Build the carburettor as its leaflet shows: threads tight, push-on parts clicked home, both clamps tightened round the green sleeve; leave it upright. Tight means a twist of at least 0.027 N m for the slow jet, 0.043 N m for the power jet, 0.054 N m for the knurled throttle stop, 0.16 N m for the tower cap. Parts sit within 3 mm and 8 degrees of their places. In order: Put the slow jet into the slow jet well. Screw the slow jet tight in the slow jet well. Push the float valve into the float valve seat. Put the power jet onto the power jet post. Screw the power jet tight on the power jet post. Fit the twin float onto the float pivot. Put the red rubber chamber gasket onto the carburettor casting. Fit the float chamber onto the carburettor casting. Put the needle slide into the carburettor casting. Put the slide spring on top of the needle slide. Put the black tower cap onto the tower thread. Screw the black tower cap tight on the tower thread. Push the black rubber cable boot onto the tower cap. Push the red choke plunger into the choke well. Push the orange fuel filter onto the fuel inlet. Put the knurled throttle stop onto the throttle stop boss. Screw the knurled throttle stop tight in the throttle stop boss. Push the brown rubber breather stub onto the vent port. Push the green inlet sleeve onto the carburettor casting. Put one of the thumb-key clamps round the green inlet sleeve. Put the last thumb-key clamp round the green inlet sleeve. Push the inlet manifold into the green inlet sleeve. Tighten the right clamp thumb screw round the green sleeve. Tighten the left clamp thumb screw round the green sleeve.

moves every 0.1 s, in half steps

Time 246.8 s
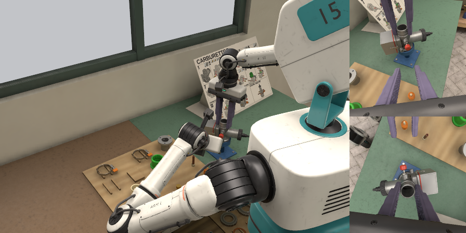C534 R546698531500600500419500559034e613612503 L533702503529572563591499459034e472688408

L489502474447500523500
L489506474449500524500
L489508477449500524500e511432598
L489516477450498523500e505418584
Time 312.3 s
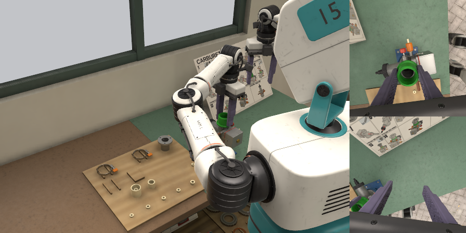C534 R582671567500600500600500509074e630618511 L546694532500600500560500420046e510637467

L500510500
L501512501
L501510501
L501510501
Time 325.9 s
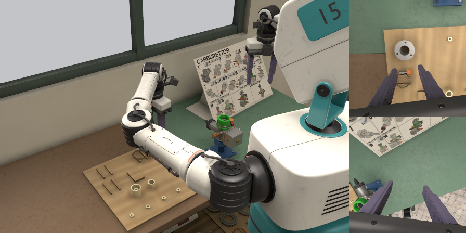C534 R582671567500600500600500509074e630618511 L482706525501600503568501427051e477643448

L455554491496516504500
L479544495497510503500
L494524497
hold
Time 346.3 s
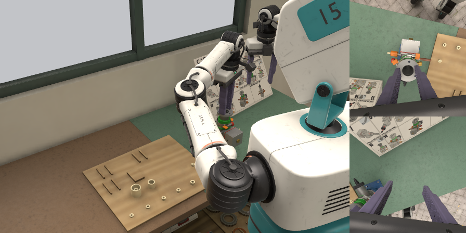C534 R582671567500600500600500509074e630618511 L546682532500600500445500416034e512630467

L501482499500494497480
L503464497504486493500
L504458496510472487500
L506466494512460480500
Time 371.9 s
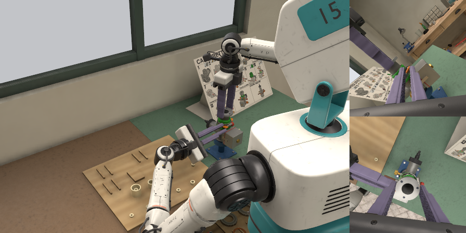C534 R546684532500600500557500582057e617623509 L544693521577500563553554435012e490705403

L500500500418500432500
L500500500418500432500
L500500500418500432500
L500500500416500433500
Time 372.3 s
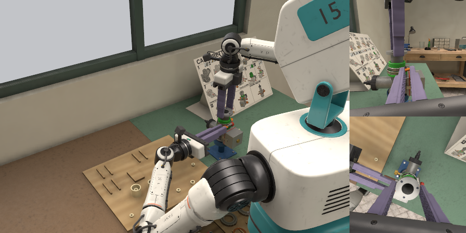C534 R546684532500600500557500582057e617623509 L544693520577500564562476425012e485702403

L500500500418502435500
L499500501419500433500
L500500500418500432500
L500500500418500432500
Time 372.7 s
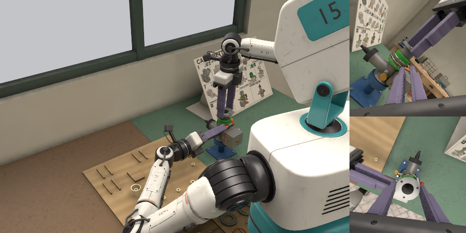C534 R546684532500600500557500582057e617623509 L544693520577500563531413462012e479697404

L499500501418500435500
L501500501423500438500
L507500504440500452500
L511500509462500470488
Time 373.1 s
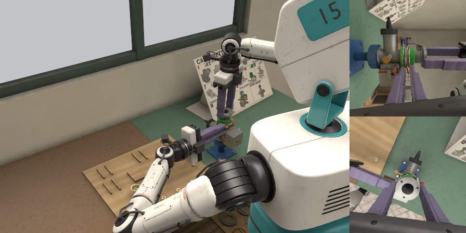C534 R546684532500600500557500582057e617623509 L545694521577500564490401511012e475692405

L507500507482500484500
hold
hold
hold
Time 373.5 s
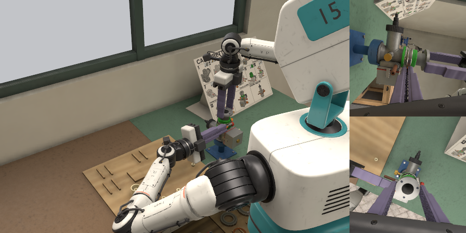C534 R546684532500600500557500582057e617623509 L546693522577499564480405524003e475692406

hold
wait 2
L504500496513500510500
L507500493529500525500
L506500494553500543500
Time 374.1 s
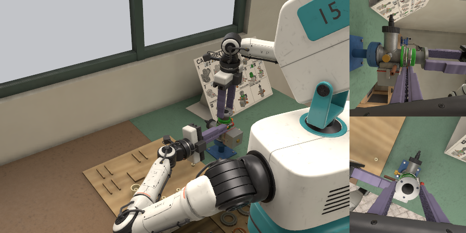C534 R546684532500600500557500582057e617623509 L546693521577500564489401513003e475692405

L506500494574502559500
L506500494582502568500
L507500496583502570500
L507500496583502570500
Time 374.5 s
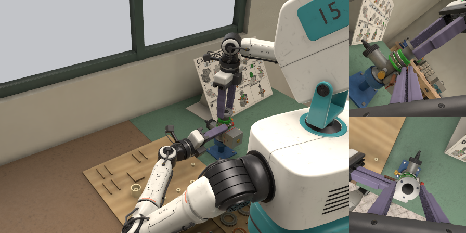C534 R546684531500600500557500582057e617623509 L546693521576500565531412464003e480698404

L506502497583502570500
L504502496585504571500
L504502496585502571500
L506500497585502568500
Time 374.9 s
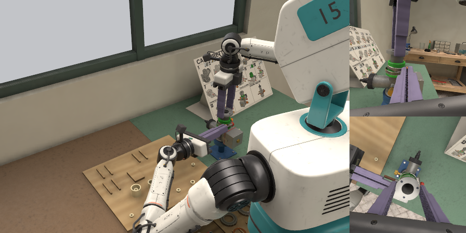C534 R546684531500600500557500582057e617623509 L546693521577500564564487424003e486703404

L506500497585502568500
L503502497583502570500
L503502497583502570500
L503500497585500571500
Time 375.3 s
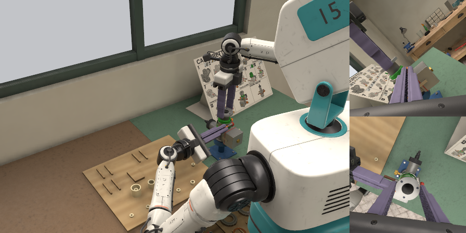C534 R546684531500600500557500582057e617623509 L546693521577500564549564441003e492706404

L504500499585500571500
L504502499583502570500
L503502500578502564500
L501500501549502539500
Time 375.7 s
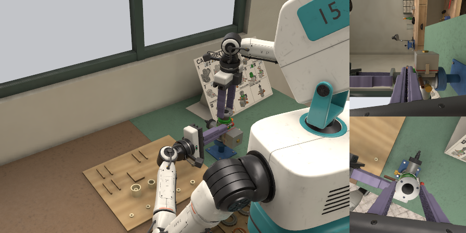C534 R546684531500600500557500582057e617623509 L546693521577500564504600496003e497708404

L500500503511502509500
L499500504472502477500
L499500504448502458510
L497500503461500468509
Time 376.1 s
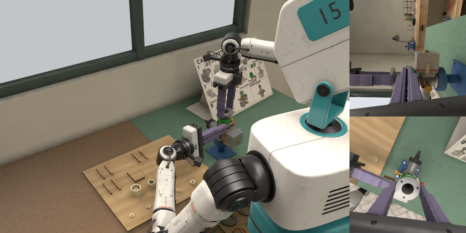C534 R546684532500600500557500582057e617623509 L546693522577499563510599488003e495708405

hold
hold
hold
hold
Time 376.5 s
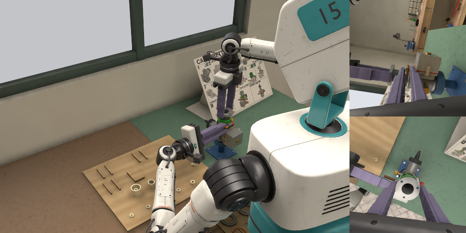C534 R546684532500600500557500582057e617623509 L546693522577499564520595477012e495708405

L500500500497500500500
L494500494487500490500
L489500491472500477500
L490500493448500458500
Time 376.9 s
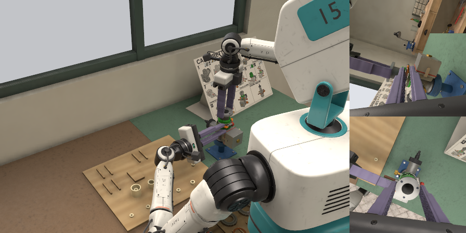C534 R546684532500600500557500582057e617623509 L544693521577500564532587462012e494707404

L497500497428502442500
L501500499421502435500
L500500500419500433500
L500500500418500432500
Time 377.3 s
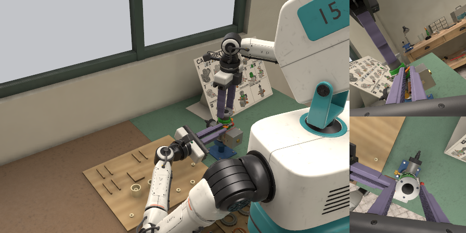C534 R546684532500600500557500582057e617623509 L544693521577500563561527425012e489704403

L500500500418500432500
L500500500418500435500
L500500500418500435500e479484501
L500500500418500432500
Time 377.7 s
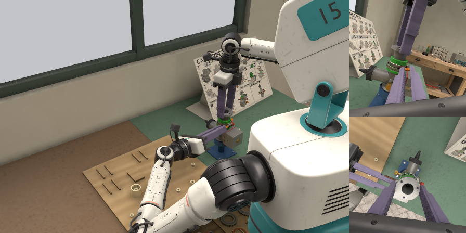C534 R546684532500600500557500582057e617623509 L544693521577500564554448434012e483700403

L500498500418500432500
L500500500419500433500
L500500500419500433500
L500500500416502433500
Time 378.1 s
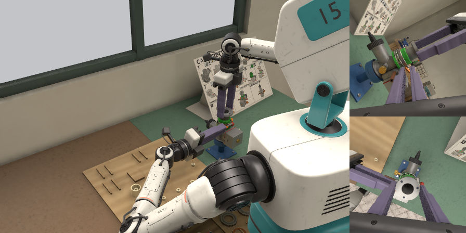C534 R546684532500600500557500582057e617623509 L544693521577500563513402484012e478696404

L499500501422502436500
L506502506440500452500
L511502509462500470488
L507498507483500486500
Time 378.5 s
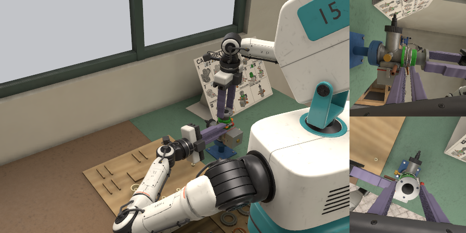C534 R546684532500600500557500582057e617623509 L546693522577499563481404523008e475692406

L501500501494500497500
L500500500
hold
hold
hold
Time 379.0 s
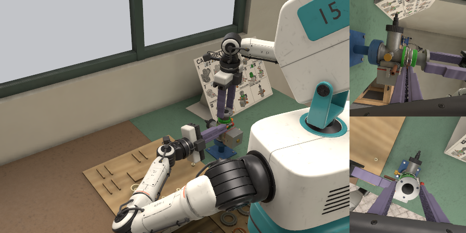C534 R546684532500600500557500582057e617623509 L546693522577500563481405524003e475691406

L504500496513500510500
L506500492531500523500
L507502493554500542500
L506502494574502559500
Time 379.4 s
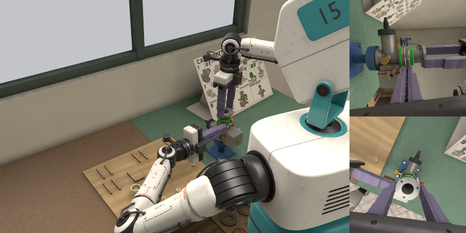C534 R546684532500600500557500582057e617623509 L546694521576500564499400501003e477694405

L506502494582502568500
L506502494583502570500
L507502496585502571500
L506502497585502571500
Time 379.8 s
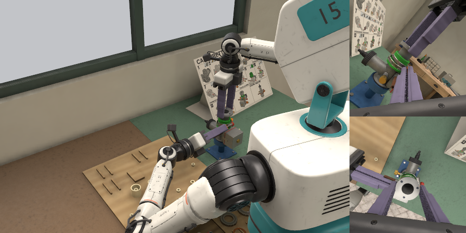C534 R546684531500600500557500582057e617623509 L546693521576500565547431445003e482699404

L504504496583502570500
L504504496583502570500
L504504496585502571500
L503504497585502571500
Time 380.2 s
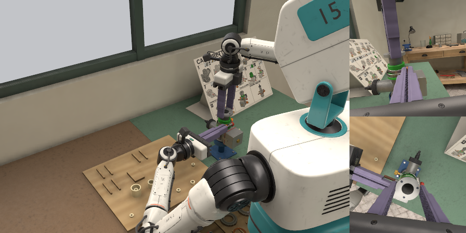C534 R546684531500600500557500582057e617623509 L546693521576499564564497424003e488704404

L503504497583502570500
L504502499583500570500
L504502499585500571500
L501502499585502571500
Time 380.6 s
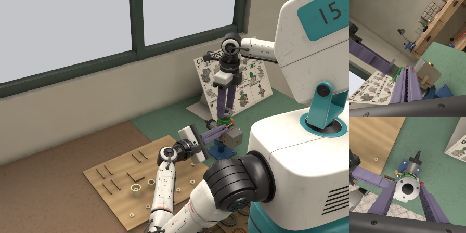C534 R546684531500600500557500582057e617623509 L546693521577499564540579454003e494707404

L501502499583502570500
L503502500577500565500
L501500501547500541500
L501500504514502512500
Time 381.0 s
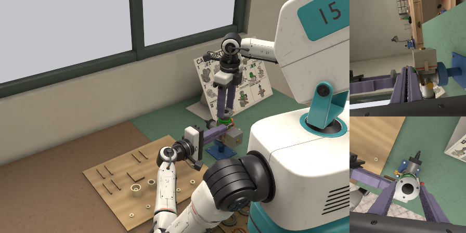C534 R546684531500600500557500582057e617623509 L546694521577500564498600502003e497709404

L500498506485502487500
L499498504469502474510
L499498504476500481509
L499498504490498493500
